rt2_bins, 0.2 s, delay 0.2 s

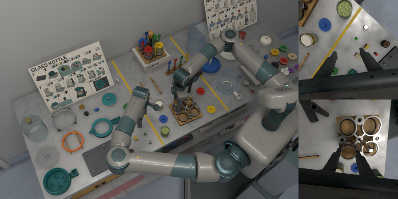R 519 21 855, 0 0 -100, -87 49 0, 49. L 567 254 882, 0 0 -100, -51 86 0, 76. Base. Camera 12 711 2291, 38 -35 -86, -68 -73 0

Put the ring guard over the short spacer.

0 128 128 131 128 128 128 132 128 128 128 128 128 128 104 128 128 128
